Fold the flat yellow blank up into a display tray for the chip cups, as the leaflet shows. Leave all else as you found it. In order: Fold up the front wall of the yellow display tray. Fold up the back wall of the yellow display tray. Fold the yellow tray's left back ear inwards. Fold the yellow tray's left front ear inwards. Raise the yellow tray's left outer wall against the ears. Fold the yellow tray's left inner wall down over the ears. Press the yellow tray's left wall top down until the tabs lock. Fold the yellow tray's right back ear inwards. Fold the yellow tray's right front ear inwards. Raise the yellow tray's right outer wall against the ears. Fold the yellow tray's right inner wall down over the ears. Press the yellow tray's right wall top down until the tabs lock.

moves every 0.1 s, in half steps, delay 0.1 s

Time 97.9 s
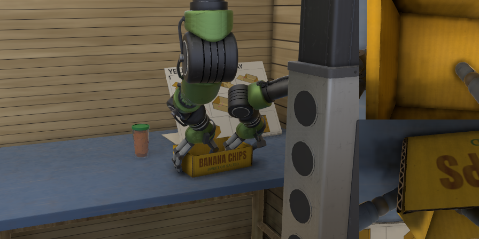C514 R547615593481590540411501454028t500480628i512528630m488523629e609524528 L510616577484594530590502544086t500553645i512449647m488449646e515525476

R500502503i500498500m500496500 L500502503500500500500
Rt500503499i500497499m500496499
Rt500503499i500497499m500495499
Rt500504498i500497499m500495499 Lt500499500
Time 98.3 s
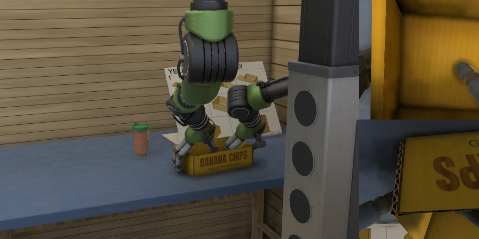C514 R547616594481590540411501454024t500481628i512525629m488521629e609525528 L510615577484594530590501544088t500554646i512449647m488448647e515525476

Rt500505498m500495499
Rt500505498i500497500m500495499 Lt500499499m500503500
Rt500505498m500494498 Lt500499499
R502498499t500506498i500496499m500493498 L499510496498500504500
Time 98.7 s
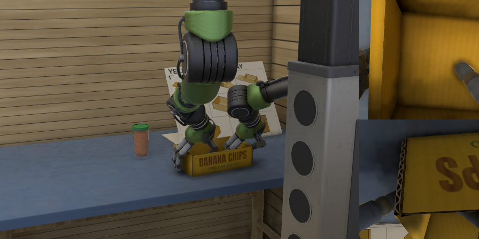C514 R547616594481590540411501454021t500483627i512523629m488520630e609524528 L510615577484594530590501544086t500552646i512449647m488449647e515525476

R506498498 L498522491495500509500
Rt500507497i500495499m500492497 L498526491495500512500
R505498496500500503500t500508496i500494498m500491496 L498528491m500501500
R505498496t500508496m500490496 Lt500498502m500499500
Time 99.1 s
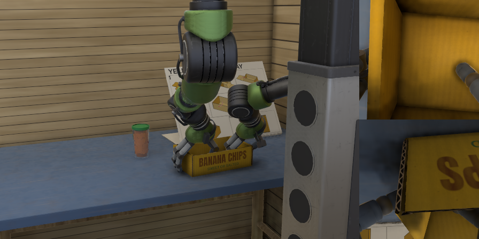C514 R547615594481590540411501454020t500484628i512523629m488519631e609524528 L509616577482594530590503544086t500553644i512449647m488451647e515524476

Rt500509496i500493498
R503496497t500510495m500489496 Lt500497502m500498500
Ri500492497m500489494 Lt500497502
R503496497t500511494m500488494 Lm500498500
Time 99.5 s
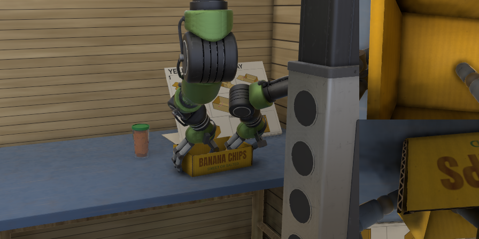C514 R547615594479590539411500454018t500484629i512522630m488518631e610524528 L509616577482593531590503544086t500553644i512449647m488450647e515525476

R503496497t500512493i500491497m500487494 Lt500497502m500498500
Lm500498500
Rt500513491i500491496m500487493 Lt500497502
Rt500514491i500491496m500487494 Lm500498500
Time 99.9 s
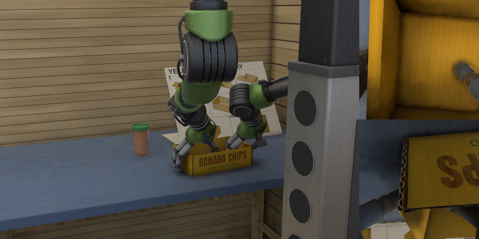C514 R547615594479590539411500454016t500485629i512520630m488516631e610525528 L510616577482593531590502544085t500552645i512449647m488450647e515525476

Rt500515490m500487493 Lt500498502m500498500
R500496497 Lm500498500
Rt500515490i500493497m500487494 Lt500498502
Rt500515490i500494498m500487494 L495528491
